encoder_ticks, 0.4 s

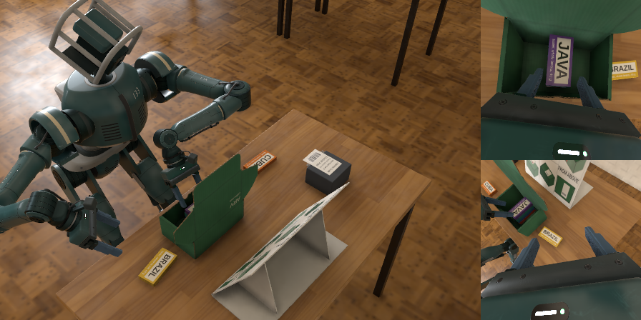R joints 69 68 -34 95 -75 87 -29, 497 -333 270, 43 55 -72, 82 -58 5, 89. L joints 94 17 -92 117 -122 90 94, 438 -11 109, 57 -6 -82, -11 -99 -1, 68. Torso joints 259. Base. Camera 1270 -723 1331, -48 54 -70, 75 66 0
2831,2827,1657,3128,1196,3034,1718,89,3112,2241,1003,3377,661,3074,3114,68,259,0,0,2048

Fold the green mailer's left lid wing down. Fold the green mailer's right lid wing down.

2941,2628,1566,3057,1124,3166,1645,35,3171,2355,1120,3354,869,2998,2753,68,259,0,0,2048
